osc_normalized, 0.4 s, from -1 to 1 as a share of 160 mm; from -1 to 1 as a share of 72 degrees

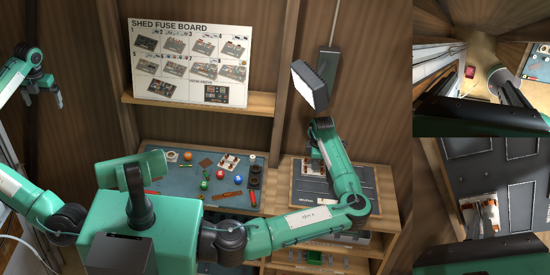R 601 -531 47, 0 0 -100, -100 2 0, 9. L 499 477 342, 0 0 -100, 0 -100 0, 110. Base. Camera -673 -312 1387, 71 12 -69, 15 -99 -2

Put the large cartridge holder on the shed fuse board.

[-0.004, 0.006, -0.088, 0.000, 0.000, 0.000, 1.00, -0.004, 0.006, 0.000, 0.000, 0.000, 0.000, -1.00, 0.000, 0.000, 0.000]
